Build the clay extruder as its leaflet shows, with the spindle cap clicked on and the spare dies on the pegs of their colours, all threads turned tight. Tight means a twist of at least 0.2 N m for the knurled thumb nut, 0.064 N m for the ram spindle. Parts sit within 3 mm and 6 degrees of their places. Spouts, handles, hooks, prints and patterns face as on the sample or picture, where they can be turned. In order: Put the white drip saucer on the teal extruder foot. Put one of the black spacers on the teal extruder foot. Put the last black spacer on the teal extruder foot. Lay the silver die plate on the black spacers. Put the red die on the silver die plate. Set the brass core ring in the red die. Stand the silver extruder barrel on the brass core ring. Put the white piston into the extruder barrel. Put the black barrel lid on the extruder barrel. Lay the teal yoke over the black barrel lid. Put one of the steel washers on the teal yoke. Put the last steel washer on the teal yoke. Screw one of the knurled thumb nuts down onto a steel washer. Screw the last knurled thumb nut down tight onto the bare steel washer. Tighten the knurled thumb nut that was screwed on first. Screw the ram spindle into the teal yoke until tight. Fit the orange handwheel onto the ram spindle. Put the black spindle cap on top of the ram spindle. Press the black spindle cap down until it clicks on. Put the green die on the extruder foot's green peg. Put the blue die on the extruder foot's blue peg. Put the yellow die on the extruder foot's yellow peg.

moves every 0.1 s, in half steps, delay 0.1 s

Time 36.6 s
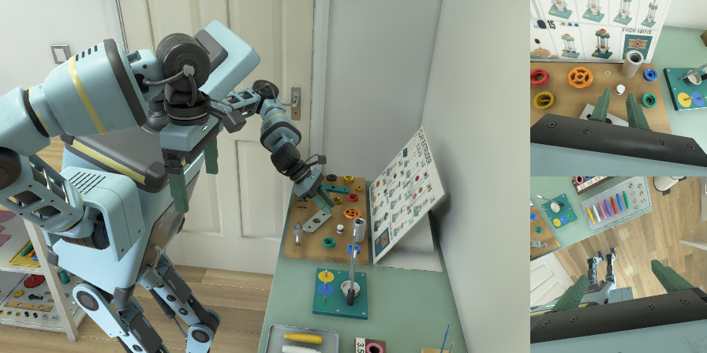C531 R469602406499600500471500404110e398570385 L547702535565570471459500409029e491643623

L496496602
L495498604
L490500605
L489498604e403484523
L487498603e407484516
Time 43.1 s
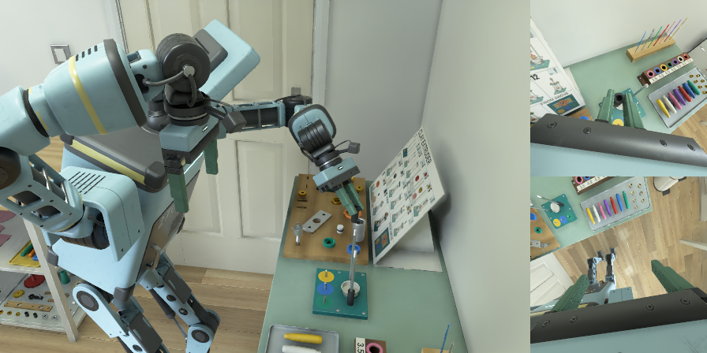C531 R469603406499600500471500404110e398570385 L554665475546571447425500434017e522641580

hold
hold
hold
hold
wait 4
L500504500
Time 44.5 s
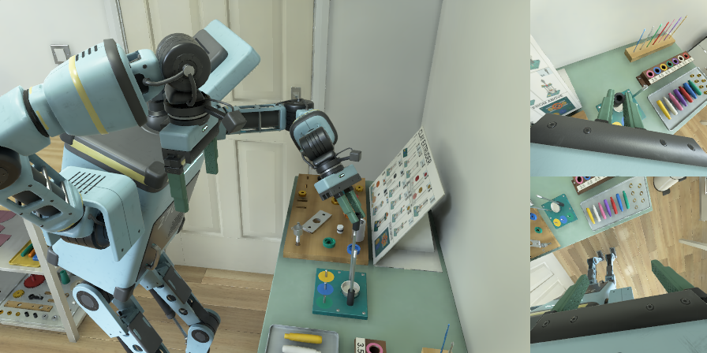C531 R469602406499600500471500404110e398570385 L554669473546571446424500435017e522643579

L500510500
hold
hold
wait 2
L500524500
L500552500
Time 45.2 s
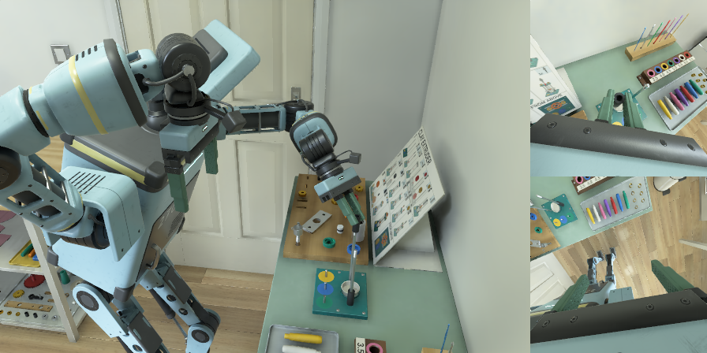C531 R469602406499600500471500404110e398570385 L554670473546571446424500435017e522644579

L500574500
L500582500
L500588500e491542501
L500588500e491538501
L500588500e490540499
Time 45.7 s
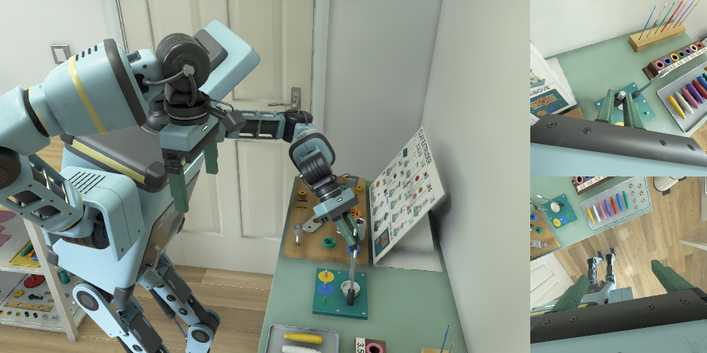C531 R469602406499600500471500404110e398570385 L554689473546571446424499435017e521654580

L500588500e490542499
L500578500
L500566500
L500546500
L500528500
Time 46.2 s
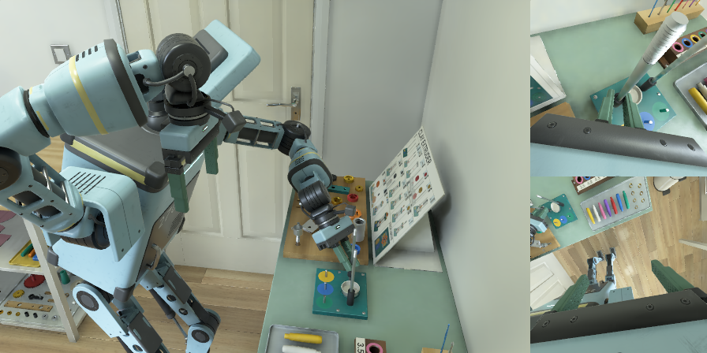C531 R469602406499600500471500404110e398570385 L554710473546571446424499435017e518664579

L500512500
hold
hold
L500502500501500503510
L500502500502500501508
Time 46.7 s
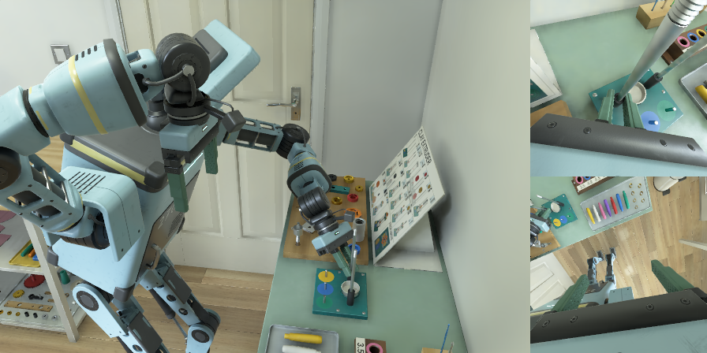C531 R469602406499600500471500404110e398570385 L554714473546571446424500435017e517666579

L500500500500500500500
hold
hold
hold
L489490513
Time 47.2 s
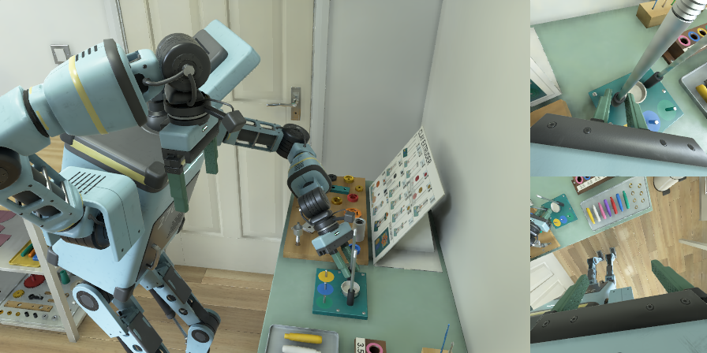C531 R469602406499600500471500404110e398570385 L554714473546571447424499435025e517666579

L477480528500502500500
L476476538500508500500
L482476540498518499500
L486482546498528499500e484460562
L488488551498536499500e481452565
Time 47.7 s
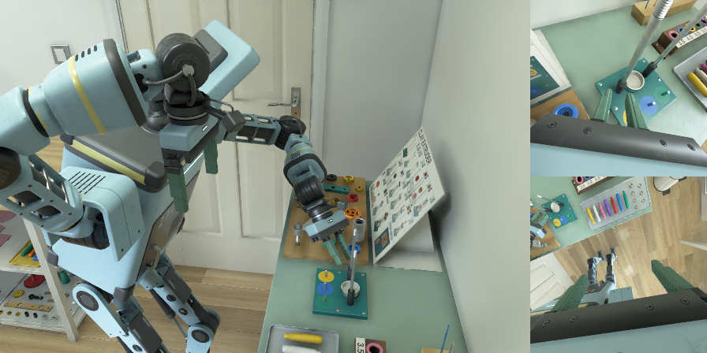C531 R469602406499600500471500404110e398570385 L549709482541571442419499442025e515663588

L490490554498538499500
L487492555498538499500
L487494555498538499500
L488496553498536499533e478462539
L490498552498534499500e477476534
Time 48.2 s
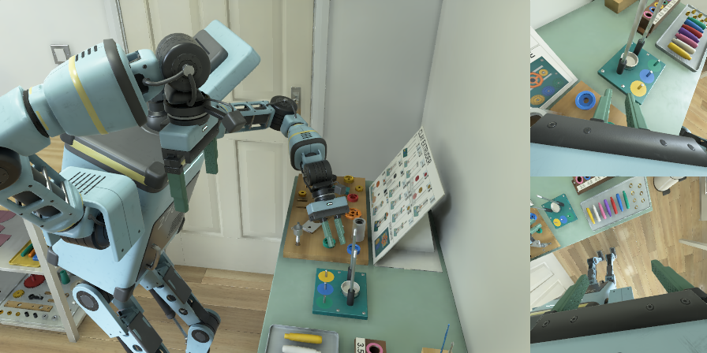C531 R469602406499600500471500404110e398570385 L546707496519569431404500473025e509651603

L488500551498534499500e472504532
L485502554497536501500e470518530
L484500556497538501500
L486502559497540501500
L486504559496540499500
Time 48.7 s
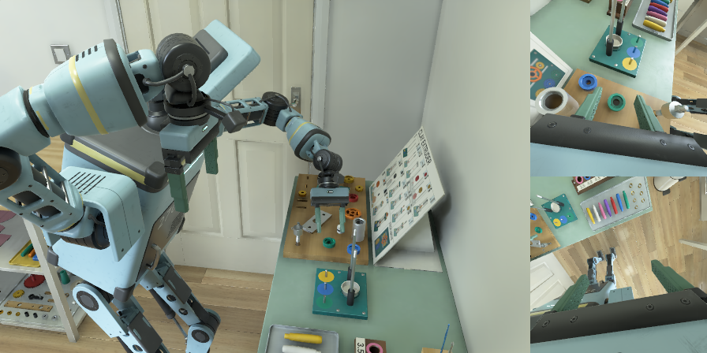C531 R469602406499600500471500404110e398570385 L543707511496568427400499505058e502651612

L486504559496540501500
L486506559497540501500
L486508559497538501500
L485510560497538501500
L488512559497538501500
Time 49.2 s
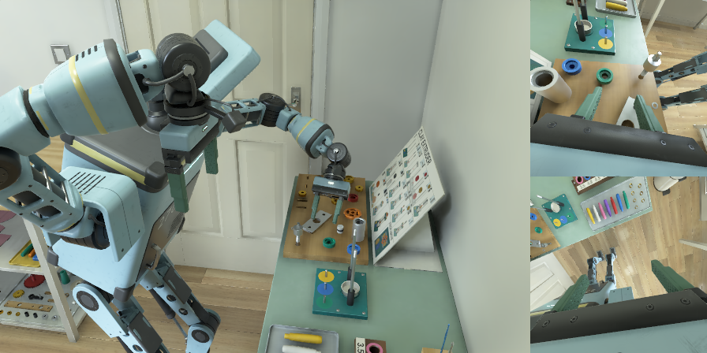C531 R469602406499600500471500404110e398570385 L539708527470565431408499540058e499652614

L489516555497536501500
L491516543500528500500
L494512530500520500500
L497508516500512500500
L498504506
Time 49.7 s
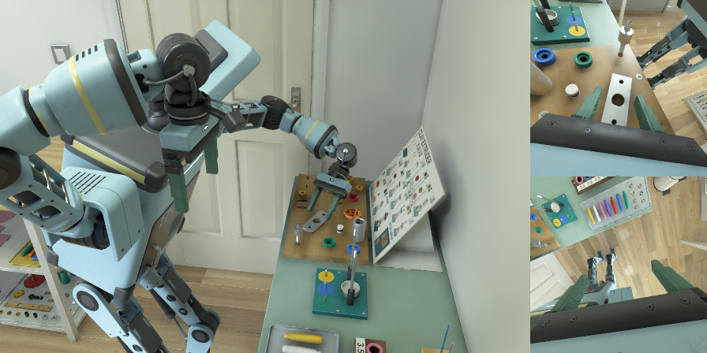C531 R469602406499600500471500404110e398570385 L537712539452564440422500562058e500654612

hold
L500500500
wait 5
L500514500
L500528500
L500530500
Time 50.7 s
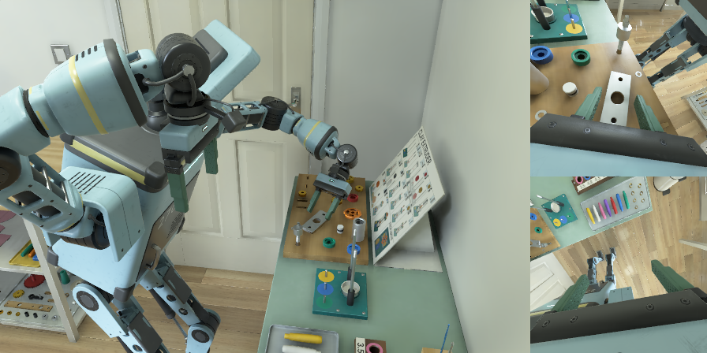C531 R469602406499600500471500404110e398570385 L536714539452564440422500563058e501655612

L499520502
L499510502
hold
hold
L500500500500498500460
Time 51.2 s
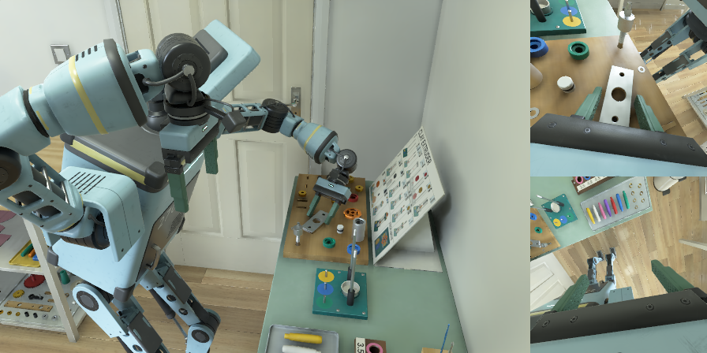C531 R469602406499600500471500404110e398570385 L536717539452564440422500563058e501657611

L500500500500498500460
L500500500500500500460
L500500500500500500490
L500500500500500500490
L500500500500500500490
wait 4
L501478490500498500500
L505456479500494500500e503478503
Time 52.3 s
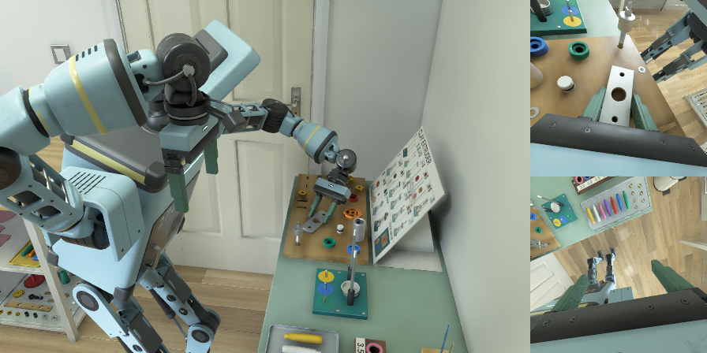C531 R469602406499600500471500404110e398570385 L536717539452564440422500562045e501657611

L510436459500490500500
L512426441500486500500
L513422428500484500500
L514424424500484500500
L515428421499484502500
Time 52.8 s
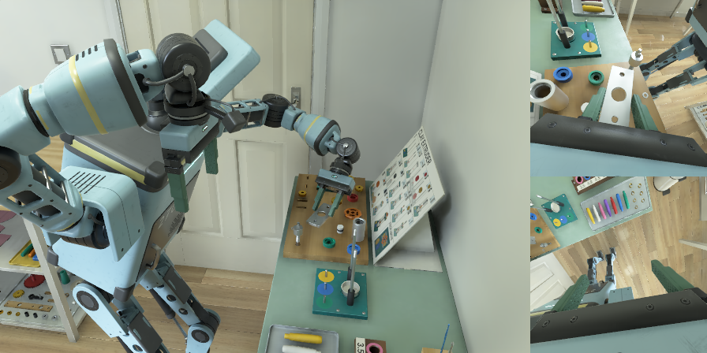C531 R469602406499600500471500404110e398570385 L539701527459565436416500554045e503651611

L516432419498484499500
L517434417498484499500
L517436415500484500500e533476461
L518438413500484500500e535474455
L518440413500484500500e534476453
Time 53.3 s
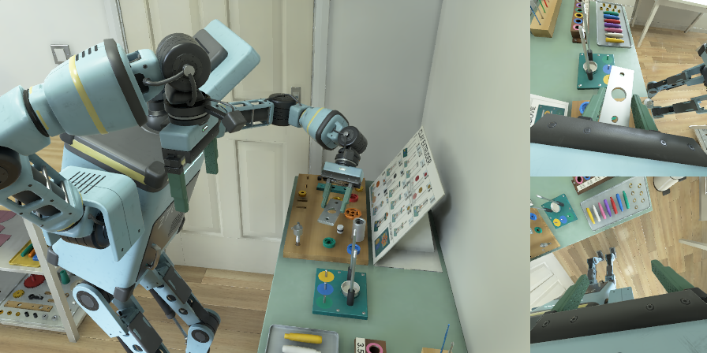C531 R469602406499600500471500404110e398569385 L542685507467564431409500542045e510647602

L519446411500484500500e534478446
L519448409498484499500e533476442
L518454407498484499500e530476439
L518466407500484500500e531478430
L518488413500486500500e526486433
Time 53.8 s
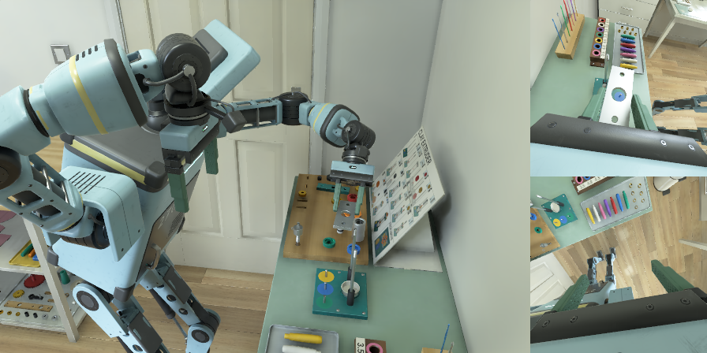C531 R469602406499600500471500404110e398570385 L548669481479564427404499527045e519640587

L515514429500488500500
L509524457498490499500
L504530482498492499500
L501520496
hold
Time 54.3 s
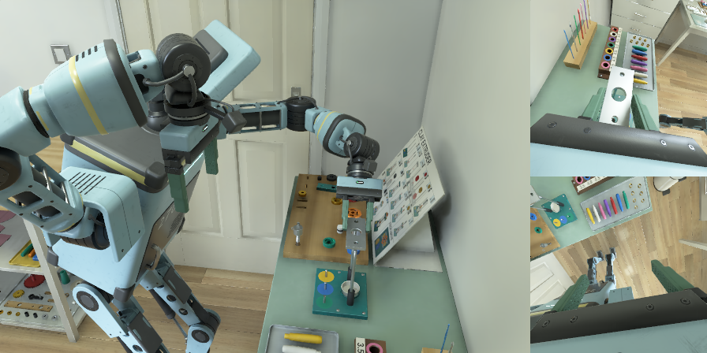C531 R469602406499600500471500404110e398570386 L551671465486564425402499517045e524640576

hold
hold
hold
hold
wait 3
L500504500
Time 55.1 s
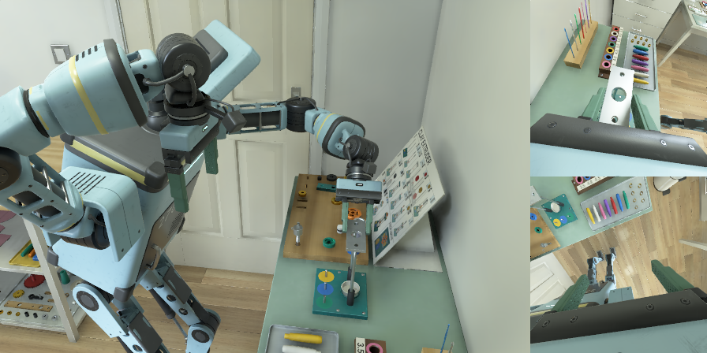C531 R469602406499600500471500404110e398570385 L551672465487564425401499517045e523641576

L500510500
L500512500
L500510500
L500510500
L500510500
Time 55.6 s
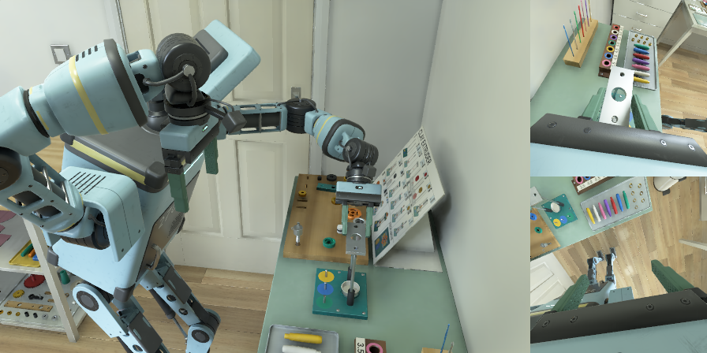C531 R469602406499600500471500404110e398570385 L551675465487564424401499517045e523642576

L500508500
hold
hold
hold
L500522500
L500546500
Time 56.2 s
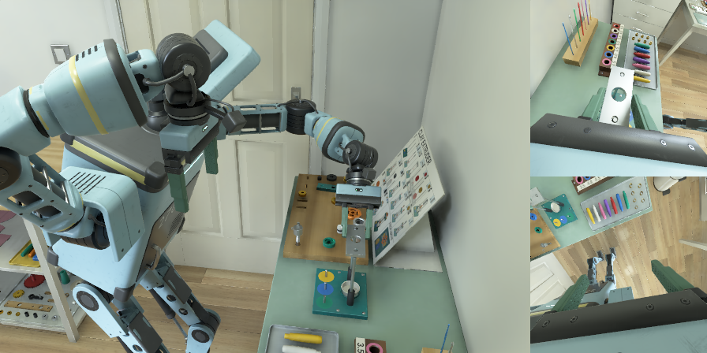C531 R469602406499600500471500404110e398570385 L551676465487564425401499517045e523643576

L500570500
L500578500
L500584500
L500582500
L500574500e494530492
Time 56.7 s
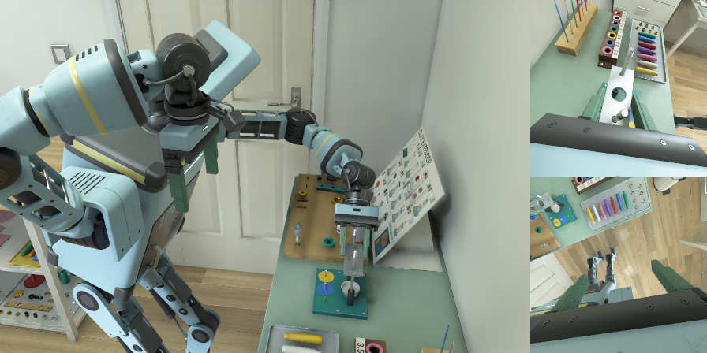C531 R469602406499600500471500404110e398570385 L551694465487564424401499517045e522652575

L500562500e496524492
L500540500e496518494
L500526500e497514497
L503508499
L500506500
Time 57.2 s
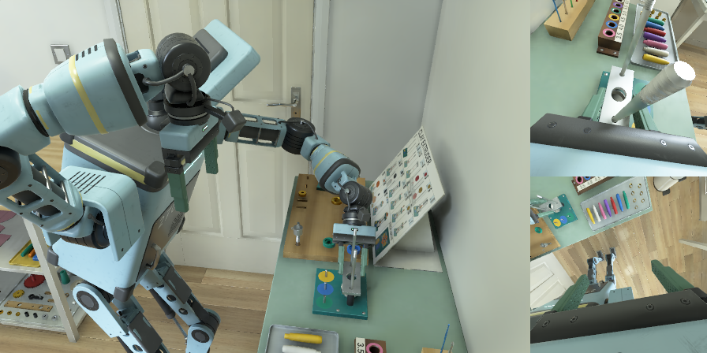C531 R469602406499600500471500404110e398569385 L551708465487564424401499517045e521658573

hold
hold
L500504500502500501510
L500504500502500501509
hold
hold
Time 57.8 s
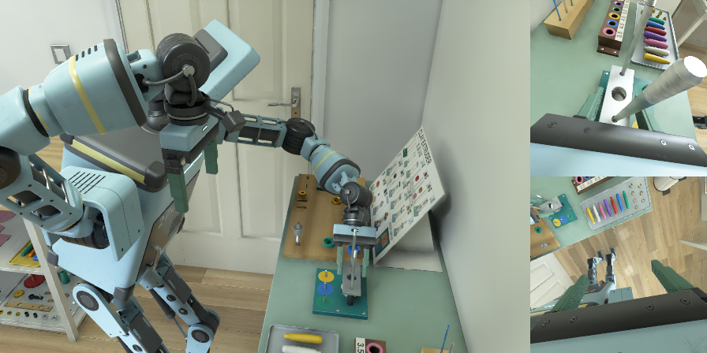C531 R469602406499600500471500404110e398570385 L551708465487564425401499517054e521658573

hold
hold
L500480511500498500500
L504462525500492500500
L512456551500482500500
L518462576502472501500
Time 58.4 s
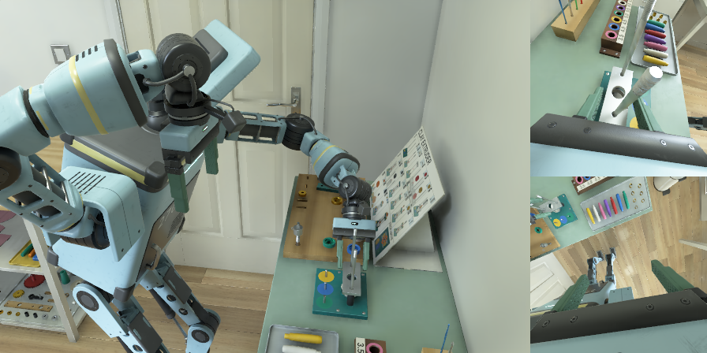C531 R469602406499600500471500404110e398570385 L552703468490564424401499513054e521656576

L522470595503464499500
L520480600503462499500
L521488603502462501500
L522492605502464501500
L522498605504464501500e451474572
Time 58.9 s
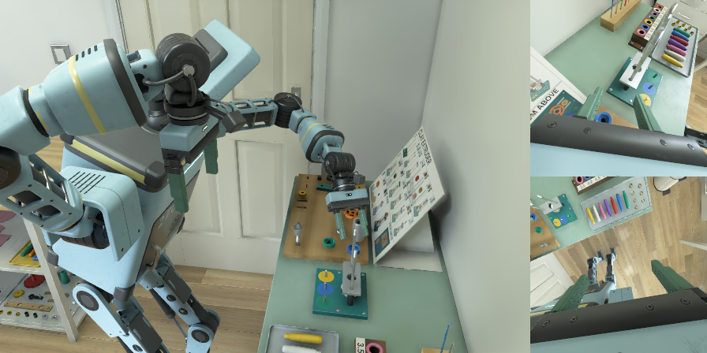C531 R469602406499600500471500404110e398570385 L557697494515566427402500479054e513647599

L522502605504462501495e449478565
L522504605501462503500e444486563
L520506607501462503500
L520508607504462501500
L521512607504462501500
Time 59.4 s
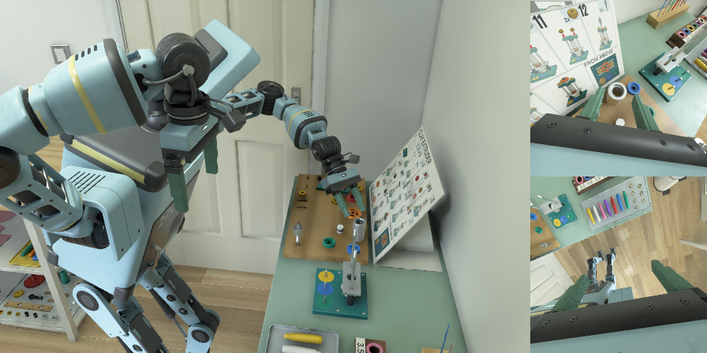C531 R469602406499600500471500404110e398569385 L563698520536568436413499450049e498642616

L521514607502462501500
L519516609501462503500
L517520608501464503500
L520524605504464501500
L518532598504464501500
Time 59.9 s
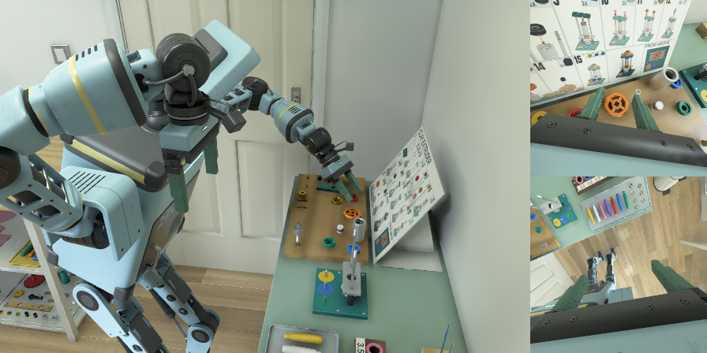C531 R469602406499600500471500404110e398570385 L568702552556570455439499421049e484642626

L515536588501466503500
L510534563499474502500
L505526534500484500500
L502516513
L501506504502498501500
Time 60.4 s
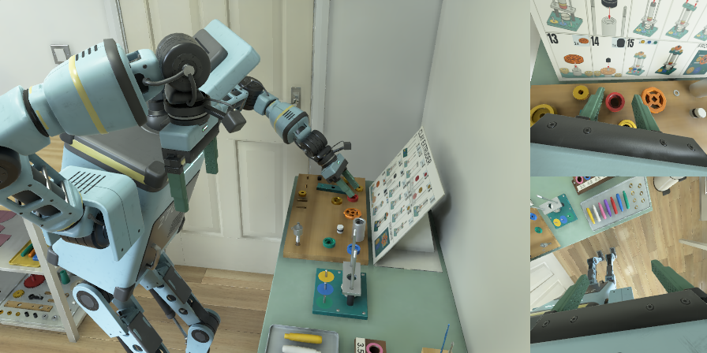C531 R469602406499600500471500404110e398570385 L572710569564571470459499409049e480642629

hold
hold
hold
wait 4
L501514498
L501528498
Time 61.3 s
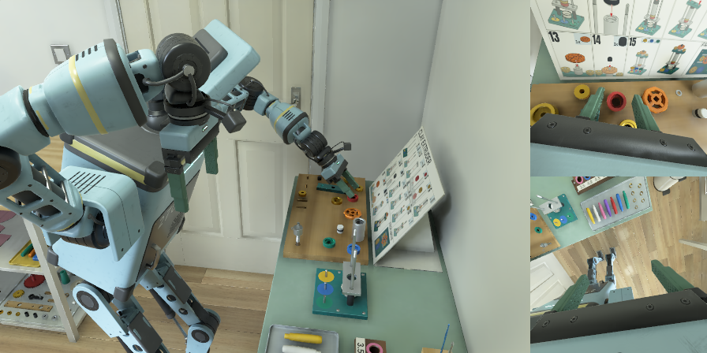C531 R469602406499600500471500404110e398570385 L572711569564571471459500409049e480642629

L500528500
L500518500
L500510500
hold
hold
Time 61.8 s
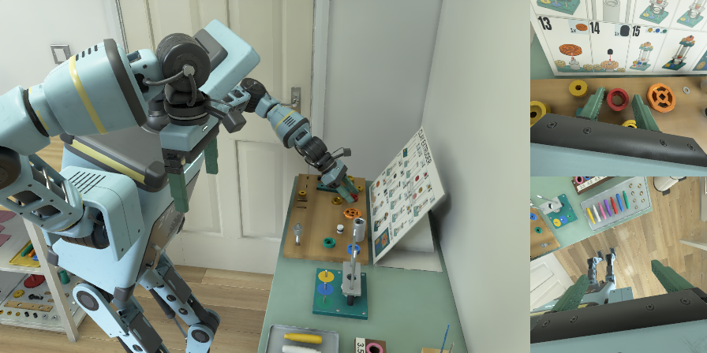C531 R469602406499600500471500404110e398570385 L572716569564571471459500409049e481644628

L500498500500500500460
L500498500500500500460
L500500500500500500460
L500500500500500500490
L500500500500500500490
L500500500500500500490
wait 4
L495484490500498500500
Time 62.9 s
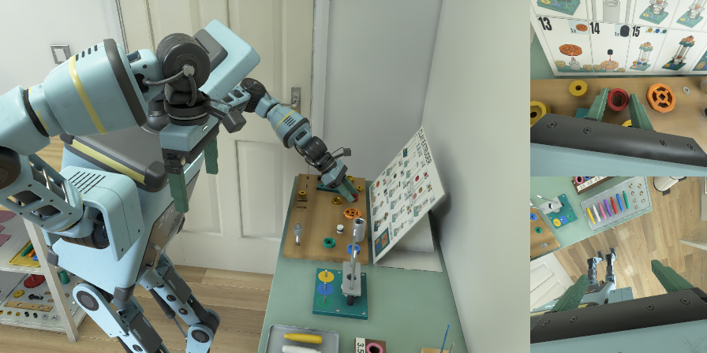C531 R469602406499600500471500404110e398570385 L572716569564571471459500409036e481644628

L490468475
L478460450500496500500
L465464426500494500500e518494491
L457470413500494500500
L456474408500494500500
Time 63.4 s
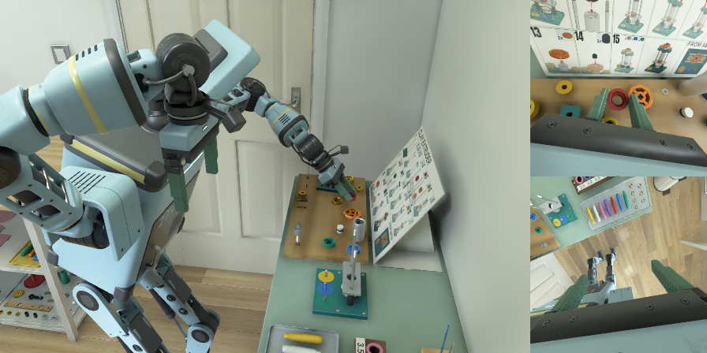C531 R469602406499600500471500404110e398570385 L567709559565571473462500408036e482643628

L454482407499494502500
L457484406500494500500
L457486404500494500500
L458488402500494500500e571518438
L460490403500494500500e573520426
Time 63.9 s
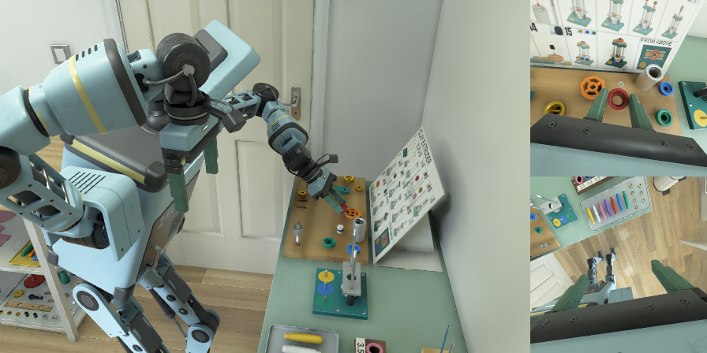C531 R469602406499600500471500404110e398570385 L555703534567571477467500406036e495646619

L463490402500494500500e572522415
L463494402500492500500e572522405
L465494401500492500500e567522394
L470494400500494500500e557522387
L474496400500494500500e548522383
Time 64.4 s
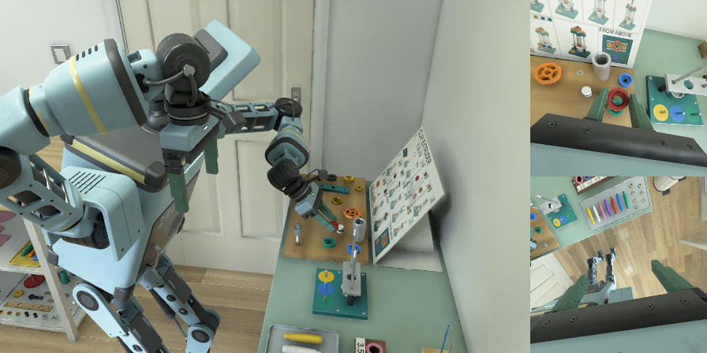C531 R469602406499600500471500404110e398570385 L545701508568571481473499404036e514652595

L479498397500494500500e538520380
L488500396500494500500e528516378
L499500396500494500500
L513504398500494500500
L535506413500494500500
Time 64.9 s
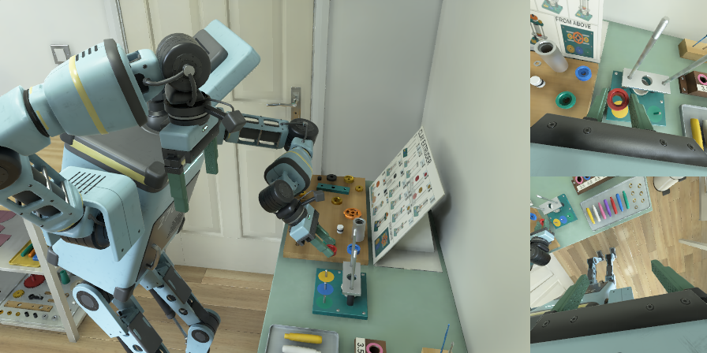C531 R469602406499600500471500404110e398570386 L540701480569571485479500402036e524657563

L553508429500494500500
L554506455
L543506479498498499500
L527502497
hold
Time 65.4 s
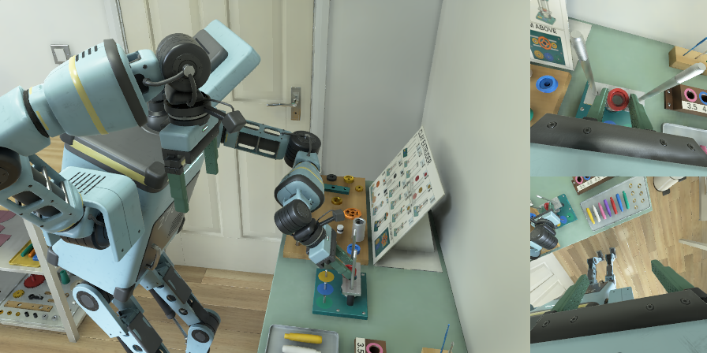C531 R469602406499600500471500404110e398570385 L551702464569571489484500401036e523658547

hold
L500500500
hold
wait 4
L500504500
L500510500e500496500
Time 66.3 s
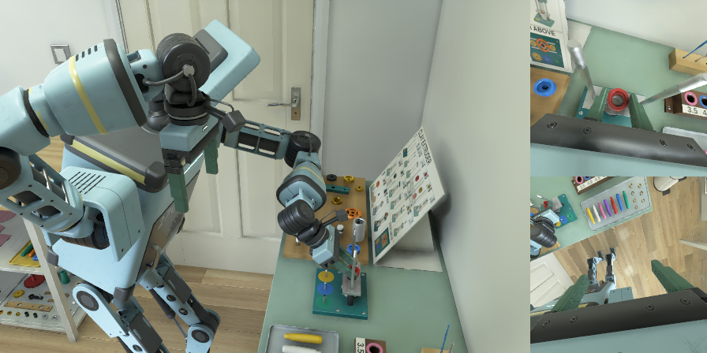C531 R469602406499600500471500404110e398570385 L552702464569571488484499401036e523658547

L500512500
L500508500
L500512500
L500512500
hold
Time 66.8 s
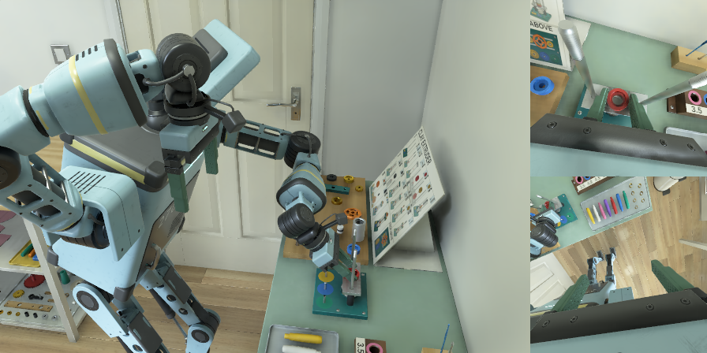C531 R469602406499600500471500404110e398569385 L553705464569571488484499401036e523658547

hold
hold
L500504500499500502510
L500504500499500502506
hold
hold
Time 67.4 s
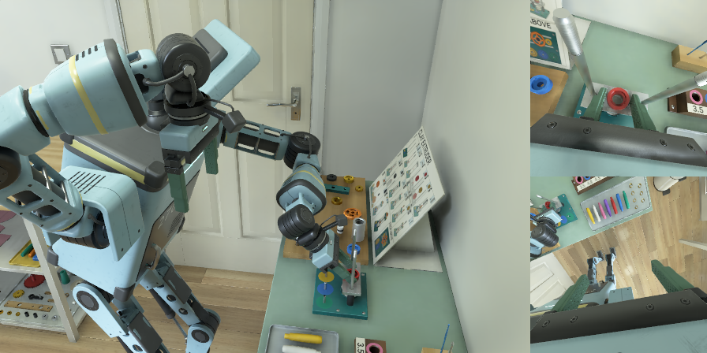C531 R469602406499600500471500404110e398570385 L552706464569571488484499401042e523659547

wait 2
L484486503
L468474508
L459472519
L458480534502500501500
L467486563501500503500
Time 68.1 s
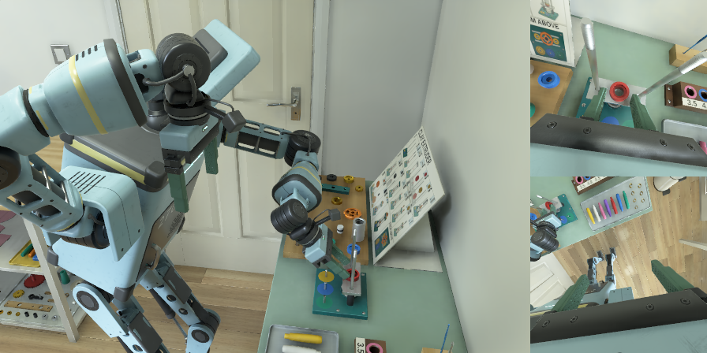C531 R469602406499600500471500404110e398569385 L547702466569571488484499401042e523658549

L479488588501500504500
L491494603502500507500e496486601
L501498606e490482607
L508500605501500504500
L512502604502500505506
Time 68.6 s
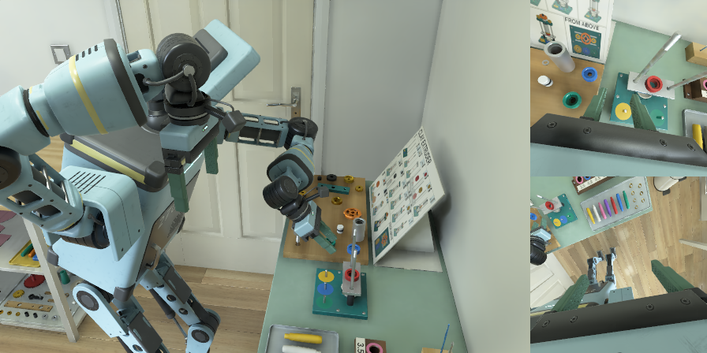C531 R469602406499600500471500404110e398570385 L542699489567574488484499401042e523655571

L515502603502498505500
L516504603501498504500e454478607
L518506604501500504500
L521506603502500505500
L519510602502500507500
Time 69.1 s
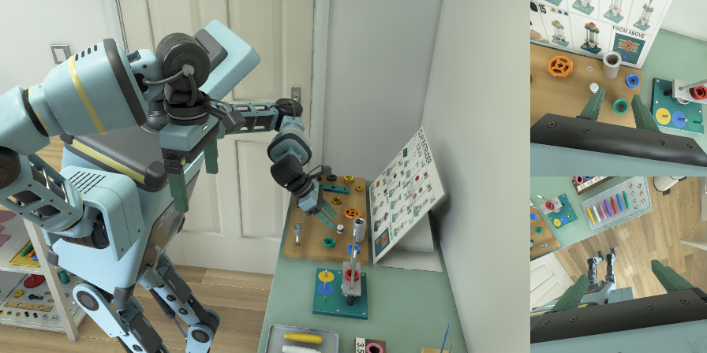C531 R469602406499600500471500404110e398569385 L546700517564576489484499401048e512651600

L522508601
L522512601501500504500
L523514602501500504500
L524518600501500504500
L523522597501500504500
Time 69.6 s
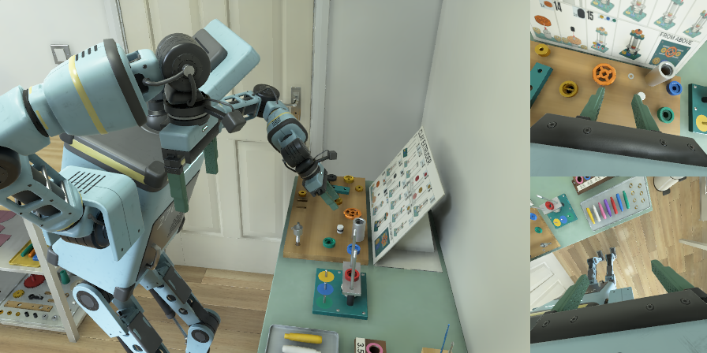C531 R469602406499600500471500404110e398569385 L552703544560579490484499401048e492646621

L521528590501500504500
L520532581501500504500
L512530557
L506524532501498503500
L502514511
